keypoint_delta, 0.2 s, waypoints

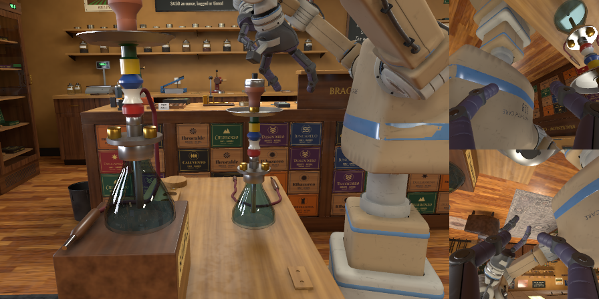R 105 -63 914, 19 70 -69, 96 0 27, 34, tips 0 -25 146, 0 25 146. L 150 29 744, 40 82 41, -71 0 70, 68, tips 0 42 146, 0 -42 146. Base. Camera 462, 0 22 97, 100 1 0

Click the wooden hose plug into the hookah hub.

R500499497501501500501501500t500500500i500500500 L500500497504500498497500504t500500500i500500500
